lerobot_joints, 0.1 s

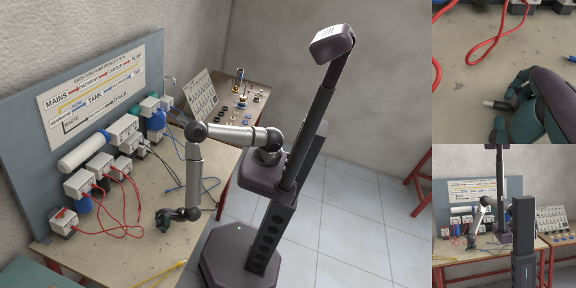R joints -31 83 31 95 57 -66 12, 427 356 -2, 27 36 -89, 80 -60 0, 17, tips 19 24 107, 17 67 108, 7 44 67, -10 42 58, -22 41 53. Torso joints 779. Base. Camera 44 1063 1161, 19 -76 -62, -93 -35 14
{"j1.pos": -30.9, "j2.pos": 83.0, "j3.pos": 31.3, "j4.pos": 94.8, "j5.pos": 56.6, "j6.pos": -66.3, "j7.pos": 12.4, "grip.pos": 17, "thumb_x.pos": 18.6, "thumb_y.pos": 23.7, "thumb_z.pos": 106.9, "index_x.pos": 17.2, "index_y.pos": 66.9, "index_z.pos": 108.4, "middle_x.pos": 6.6, "middle_y.pos": 43.7, "middle_z.pos": 66.6, "ring_x.pos": -10.0, "ring_y.pos": 41.7, "ring_z.pos": 58.3, "little_x.pos": -22.2, "little_y.pos": 41.3, "little_z.pos": 52.9, "t1.pos": 778.6, "forward.pos": 0.0, "left.pos": 0.0, "turn_left.pos": 0.0}

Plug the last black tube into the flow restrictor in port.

{"j1.pos": -31.1, "j2.pos": 83.6, "j3.pos": 31.1, "j4.pos": 94.3, "j5.pos": 56.4, "j6.pos": -66.3, "j7.pos": 12.6, "grip.pos": 13, "thumb_x.pos": 17.9, "thumb_y.pos": 27.5, "thumb_z.pos": 106.3, "index_x.pos": 17.0, "index_y.pos": 66.3, "index_z.pos": 107.6, "middle_x.pos": 6.6, "middle_y.pos": 43.5, "middle_z.pos": 72.8, "ring_x.pos": -10.0, "ring_y.pos": 39.9, "ring_z.pos": 63.7, "little_x.pos": -21.1, "little_y.pos": 38.7, "little_z.pos": 57.5, "t1.pos": 778.6, "forward.pos": 0.2, "left.pos": 0.0, "turn_left.pos": 0.0}
